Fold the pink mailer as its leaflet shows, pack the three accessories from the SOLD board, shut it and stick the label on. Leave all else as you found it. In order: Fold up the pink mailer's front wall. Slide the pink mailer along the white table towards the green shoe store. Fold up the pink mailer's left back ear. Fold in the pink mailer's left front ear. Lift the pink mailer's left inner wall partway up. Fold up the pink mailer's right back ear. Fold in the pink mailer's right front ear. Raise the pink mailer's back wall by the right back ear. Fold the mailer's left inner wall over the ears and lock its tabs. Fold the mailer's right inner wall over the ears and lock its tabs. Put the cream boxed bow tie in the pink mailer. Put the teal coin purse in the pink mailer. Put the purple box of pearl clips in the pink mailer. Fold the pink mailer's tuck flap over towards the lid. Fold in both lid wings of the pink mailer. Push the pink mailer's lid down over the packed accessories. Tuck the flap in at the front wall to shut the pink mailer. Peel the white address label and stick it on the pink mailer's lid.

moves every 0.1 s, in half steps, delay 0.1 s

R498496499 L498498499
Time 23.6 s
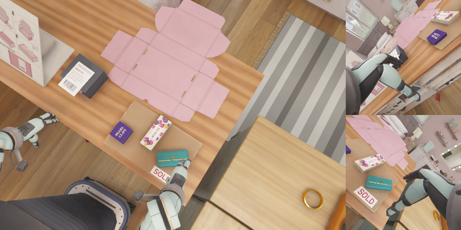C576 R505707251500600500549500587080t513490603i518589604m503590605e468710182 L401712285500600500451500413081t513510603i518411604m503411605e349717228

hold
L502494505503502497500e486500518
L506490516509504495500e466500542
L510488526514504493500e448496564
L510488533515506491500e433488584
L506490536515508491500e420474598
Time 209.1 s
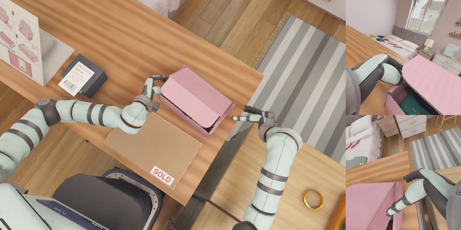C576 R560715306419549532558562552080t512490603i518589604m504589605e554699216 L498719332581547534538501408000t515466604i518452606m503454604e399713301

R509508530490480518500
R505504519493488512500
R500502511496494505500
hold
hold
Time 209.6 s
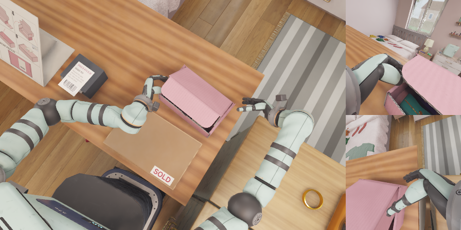C576 R562717312410539517542572555080t512490603i518589604m504589605e551691229 L498719332581547534538501408000t515466604i518452606m503454604e399713301

hold
hold
R477498514499502502500
R452498529497502501500
R445498537497502501500
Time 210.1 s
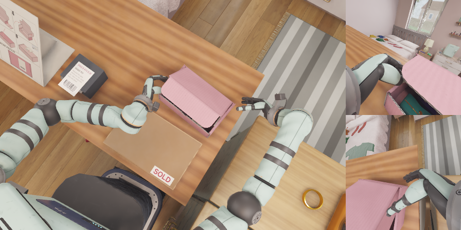C576 R560717314410539518542572555080t512490603i518589604m504589605e550692230 L498719332581547534538501408000t515466604i518452606m503454604e399713301

R445500535
R445500535499502502500
R446502533499504502500
R454504521501502498500
R464508508503502497500
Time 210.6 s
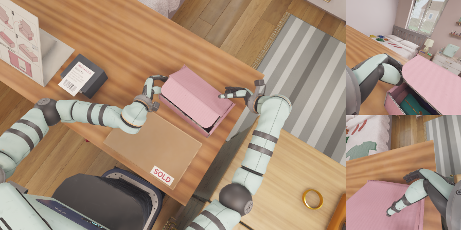C576 R546718324410538519542574552080t512490603i518589604m504589605e545694235 L498719332581547534538501408000t515466604i518452606m503454604e399713301

R474512500506502496500
R482512492506500496500
R490506493
R495500498
hold
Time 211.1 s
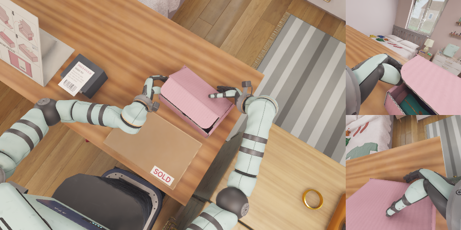C576 R540721325411540521545571555080t513488603i518589604m504589605e544699232 L498719332581547534538501408000t515466604i518452606m503454604e399713301

hold
Lt499492497i500507498m501500500
Lt500497499i500502499m501500500
Rt499502501 Lt500501500i500499500m500499500
Lt500501500m499499500
Rt498502501 Lt500502500i499498500m499498500
Rt498503501 L498498499500500500500t500502500i500498500m500497500
R496498498501500498500 L498498499t499506500i500493499m500494500
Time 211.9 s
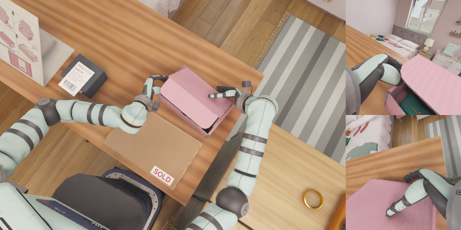C576 R540722325411540521544571555080t513488603i518589604m504589605e544699232 L498720332581548534538501408005t515469604i518449606m503452604e399713301

Lt499509501i500492500m500492501
Lt498508500i500494499m500493501
Lt499505500
Rt497504501 Lt499503500
Lm500499500
L495494498
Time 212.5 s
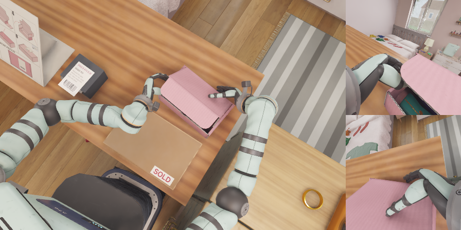C576 R540721325411540521545571555080t514488603i518589604m504589605e544699232 L498720332581548534538501408022t513478604i518442605m503444605e399713301

L480486491i500501500e488514493
Rt496504501 L463476486500502500500t500504500i500497500m500496500e474528484
L449468486504504502500e462530481
Rt496505501 L443464490508508506500e455526483
R493500495508500492500 L446460498513516510500e447514492
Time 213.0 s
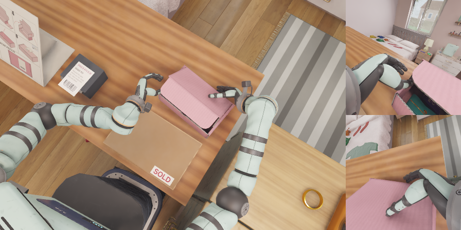C576 R540721325411540521544571555080t513489603i518589604m504589605e544699232 L489714329581548533536503407028t513481604i518440605m503440605e391719297

R492502492514500489500 L453460503519524512500e441498505
R494502493510500491500 L468460499520526513500e447478521
R497500497 L484460493520526513500
L497460488522526514500
Rt496503501 L506462481521526516500
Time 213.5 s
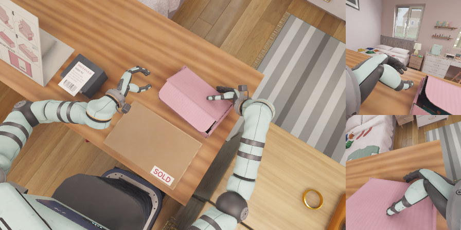C576 R539722324413543523548565559080t513490603i518589604m504589605e545702229 L480705329581553524515521403030t513482604i518439605m503440605e379715301

L510464476520526515500
L513466475520526515500
L518470473520528515500
Rt497502500 L524476471520528513500e502454525
L532488466520526513500e515460522
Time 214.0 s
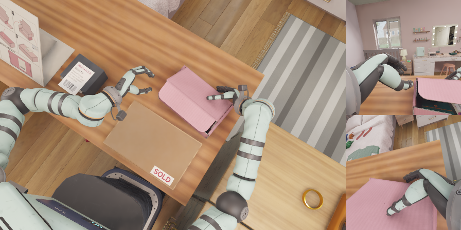C576 R539722324413543523548565559080t512491604i518589604m504589605e545702229 L484696322578561514483542411030t513482604i518439605m503440605e377701310

L541496461520526515500
L547502457520526515500
Rt497502500 L551508454520526515500
L552510455520526515500
L552508455520528515500e546470509
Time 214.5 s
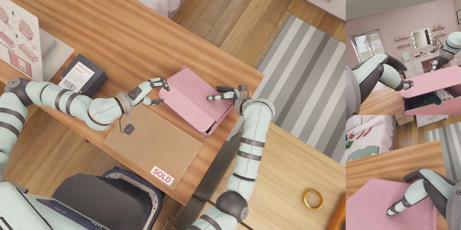C576 R539722324413543523548565559080t513490603i518589604m504589605e545703229 L496697312572569509459553426030t513482604i518439605m503440605e385696312

Rt497502500 L551508453520528515500e548464510
L551508454520526513500e550466506
L547508457519524512500
Rt497501500 L540506463517520512500
L526502474509514508500
